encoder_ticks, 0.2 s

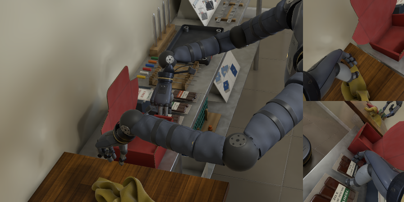R joints 44 31 -52 73 83 -65 -59, 555 -136 18, 0 0 -100, 15 99 0, 65, tips 15 7 125, 24 87 125, 6 87 125, -10 40 66, -21 39 59. L joints 70 52 -73 79 82 -52 -7, 649 290 168, 0 0 -100, -86 51 0, 23, tips 15 -28 124, 24 -65 126, 6 -65 125, -10 -40 67, -22 -39 60. Torso joints 743. Camera 293 1419 1182, 16 -81 -57, -99 -15 -7
2547,2405,1451,2883,2989,1305,1371,65,15,7,125,24,87,125,6,87,125,-10,40,66,-21,39,59,2846,2634,1218,2944,2977,1457,1973,23,15,-28,124,24,-65,126,6,-65,125,-10,-40,67,-22,-39,60,743

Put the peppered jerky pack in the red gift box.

2546,2406,1450,2883,2987,1306,1372,62,15,11,125,24,87,126,6,87,125,-10,41,66,-21,39,59,2846,2634,1218,2944,2977,1457,1973,23,15,-27,124,23,-66,126,6,-65,125,-10,-40,67,-21,-40,60,743
